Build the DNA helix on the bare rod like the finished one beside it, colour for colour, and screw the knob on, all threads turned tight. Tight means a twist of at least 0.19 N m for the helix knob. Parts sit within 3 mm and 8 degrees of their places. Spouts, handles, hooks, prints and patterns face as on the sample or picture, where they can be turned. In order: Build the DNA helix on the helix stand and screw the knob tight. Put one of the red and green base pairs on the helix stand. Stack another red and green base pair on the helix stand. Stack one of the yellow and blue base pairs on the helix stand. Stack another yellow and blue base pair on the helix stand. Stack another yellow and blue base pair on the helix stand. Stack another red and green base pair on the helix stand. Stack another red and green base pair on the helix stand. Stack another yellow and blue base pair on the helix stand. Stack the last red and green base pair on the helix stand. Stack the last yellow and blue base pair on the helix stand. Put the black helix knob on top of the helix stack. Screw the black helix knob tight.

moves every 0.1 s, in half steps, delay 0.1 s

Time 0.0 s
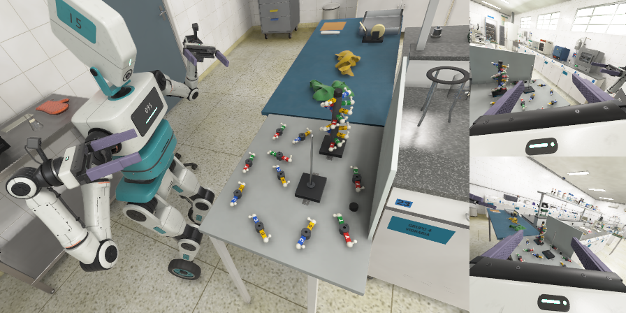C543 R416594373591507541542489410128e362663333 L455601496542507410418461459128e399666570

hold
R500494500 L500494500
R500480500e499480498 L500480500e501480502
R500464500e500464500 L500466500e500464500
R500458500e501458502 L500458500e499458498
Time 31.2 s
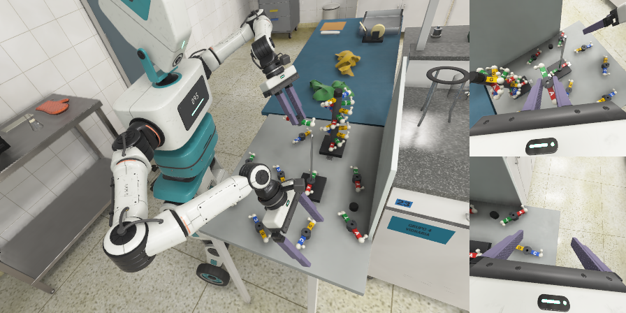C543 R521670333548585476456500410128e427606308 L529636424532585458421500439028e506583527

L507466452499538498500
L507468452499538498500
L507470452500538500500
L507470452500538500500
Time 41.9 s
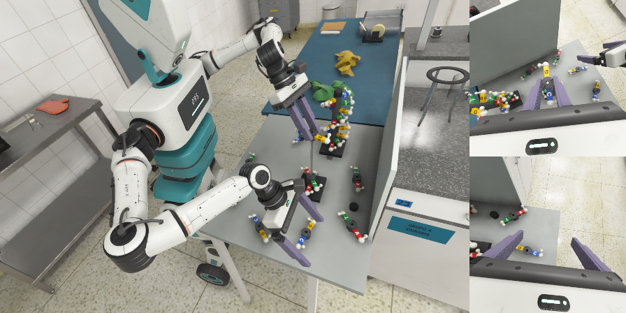C543 R521670333548585477456500410128e427606308 L534632397536586465431500427028e512583495

L500598500
L500600500
L500600500
L500598500
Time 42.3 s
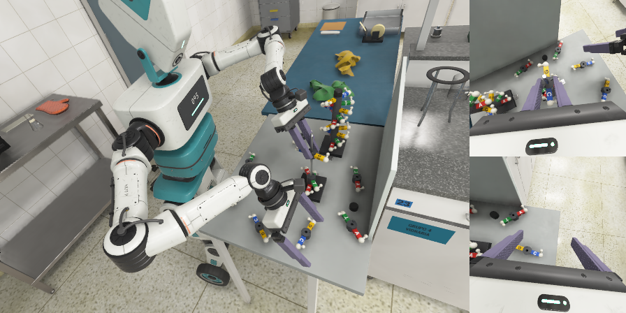C543 R522670333548585477456500410128e427606308 L534653397536586465431500427028e515592495

L500586500
L500568500
L500546500
L500528500
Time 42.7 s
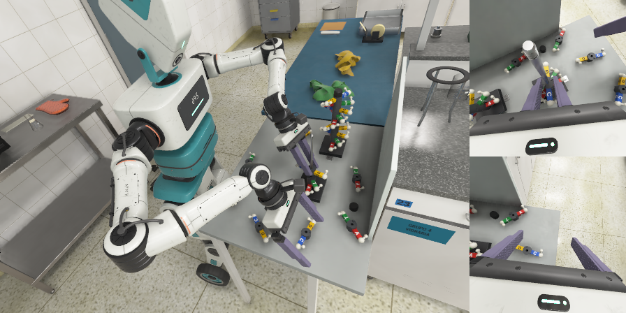C543 R521670333548585477456500410128e427606308 L534670397536586465431500427028e516602494

L500512500
hold
hold
L500500500501500502517
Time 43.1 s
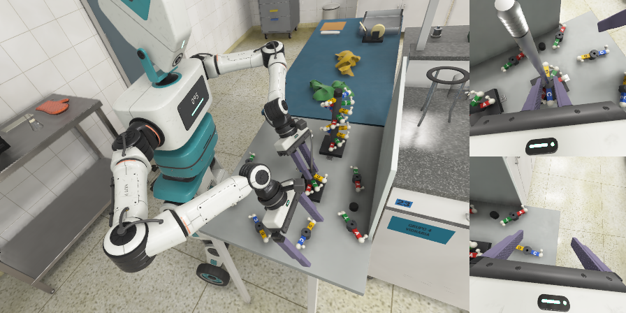C543 R521670333548585477456500410128e427606308 L534675397537586465431500427028e516604494

hold
L500500500500500500500
hold
L495492506
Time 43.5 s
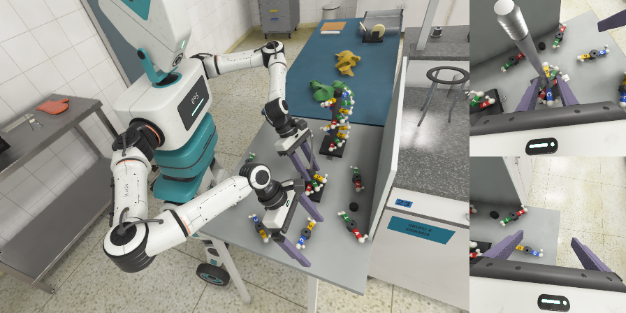C543 R521670333548585477456500410128e427606308 L534675397536587465431500427045e516604494

L487478512
L478462527e499470521
L468450544
L474458565501504502540
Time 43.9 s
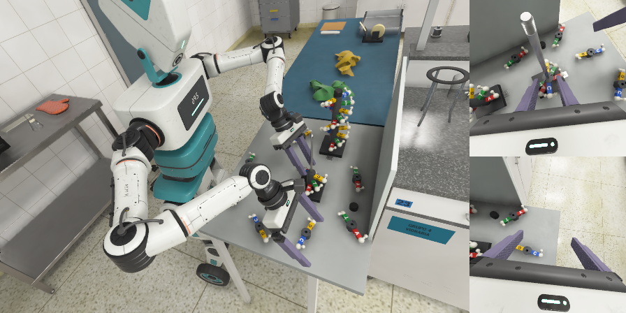C543 R522670333548585477456500410128e427606308 L530669401536586465431500427045e516601497

L488486584504506502540
L503510593504508502540
L511524594504508505540
L515530592504508505540e472510592
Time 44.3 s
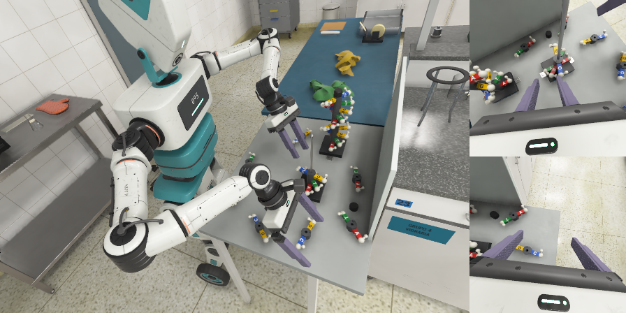C543 R522670333548585477456500410128e427606308 L528667419534587465428500431045e514598515

L515532592505508504540e466510591
L516530594504508502540e460512583
L516530594505510504540
L516532594505510504540
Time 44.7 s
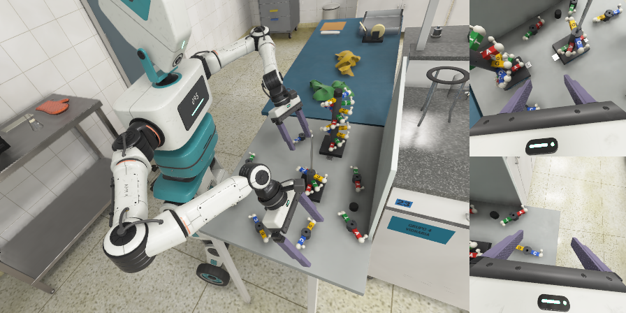C543 R522670333548585477456500410128e427606308 L532674440529589465423500436085e506601535

L516532594504508502540
L515530592504508502536
L514528588505508504500
L513524573502506503500
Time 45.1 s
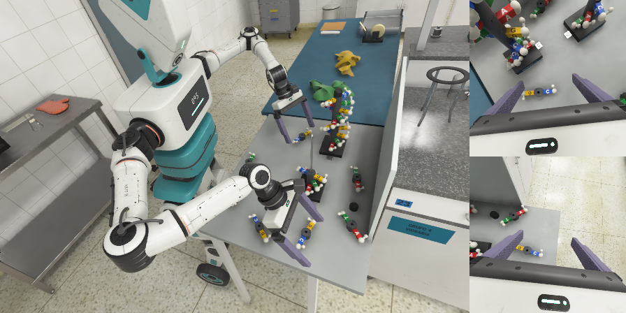C543 R521670333548585477456500410128e427606308 L535680460525591466419500441128e494604551

L510518553501504502500
L506510531
L501504512503502500500
hold
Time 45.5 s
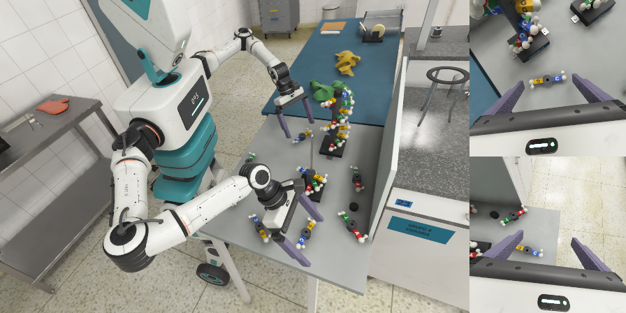C543 R521670333548585477456500410128e427606308 L537684470523591466417500444128e487606558

hold
hold
L504518495
L507538490e519504485
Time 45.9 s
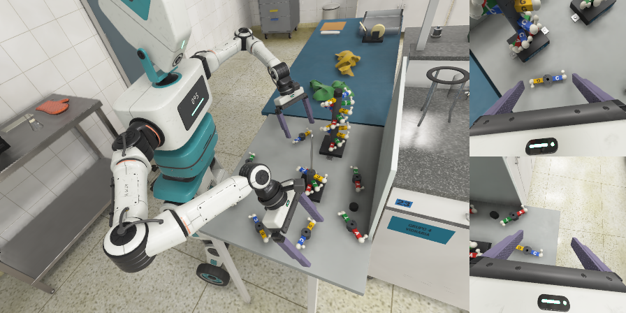C543 R521670333548585477456500410128e427606308 L537684470523591466417500444128e487606558

L509544488500498500500
L510536490
L505524494
hold
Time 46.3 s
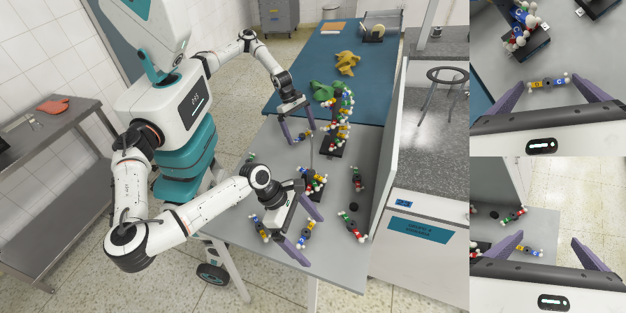C543 R521670333548585477456500410128e427606308 L539693468523591467418500443128e491608555

hold
L498498501500500500479
hold
L500500500
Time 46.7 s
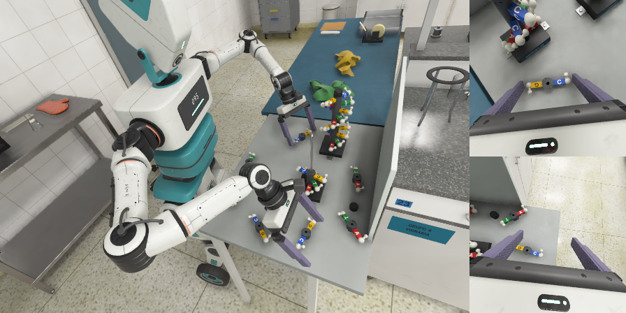C543 R522670333548585477456500410128e427606308 L539693468523591467418500443128e491608554

hold
hold
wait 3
L500480500
L500456497
